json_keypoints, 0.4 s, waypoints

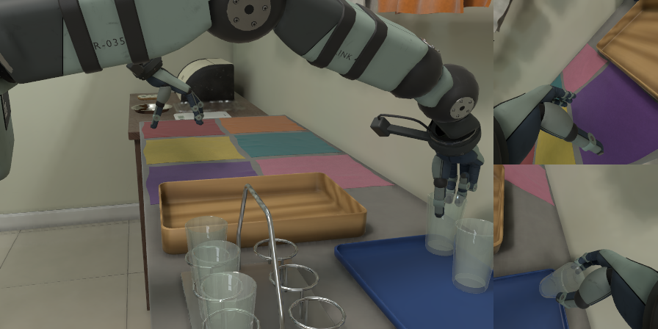R 711 -238 81, 0 -1 -100, 91 42 0, 47, tips 13 9 104, 20 69 105, 5 68 105, -8 34 51. L 433 237 138, 0 0 -100, -100 0 0, 81, tips 13 10 103, 18 -89 104, 3 -89 105, -11 -90 102. Base. Camera 175 -711 342, 39 87 -29, 91 -40 0
{"right": {"points": [710.7, -237.4, 201.3, 680.5, -252.0, 81.3, 741.5, -224.1, 81.3], "thumb": [12.6, 8.9, 104.3], "index": [19.7, 68.8, 105.3], "middle": [5.2, 68.3, 104.9], "ring": [-8.3, 34.1, 50.8]}, "left": {"points": [433.5, 237.2, 257.6, 382.9, 237.2, 137.7, 483.5, 237.2, 137.5], "thumb": [12.6, 10.3, 103.3], "index": [17.8, -89.0, 104.3], "middle": [3.4, -89.5, 105.3], "ring": [-10.6, -90.1, 102.1]}, "base": [0.0, 0.0, 0.000]}

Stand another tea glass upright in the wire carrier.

{"right": {"points": [709.5, -238.5, 226.3, 686.0, -250.2, 106.3, 733.7, -228.3, 106.3], "thumb": [13.2, 24.9, 103.4], "index": [18.9, 61.6, 104.6], "middle": [5.3, 61.0, 103.3], "ring": [-8.3, 35.1, 47.7]}, "left": {"points": [432.5, 237.6, 257.8, 382.1, 237.7, 137.9, 482.7, 237.7, 137.8]}, "base": [0.0, 0.1, 0.000]}
